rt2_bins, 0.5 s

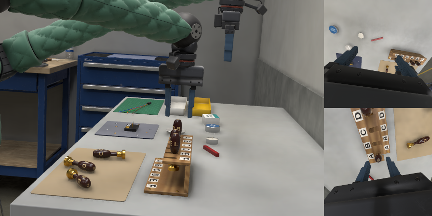R 794 -201 139, 0 0 -100, -100 -4 0, 46. L 908 -45 283, 0 0 -100, 0 -100 0, 110. Camera 893 -1418 362, -11 98 -17, 99 13 6

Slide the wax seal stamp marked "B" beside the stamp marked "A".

0 128 127 105 128 128 128 149 128 128 128 128 128 128 0
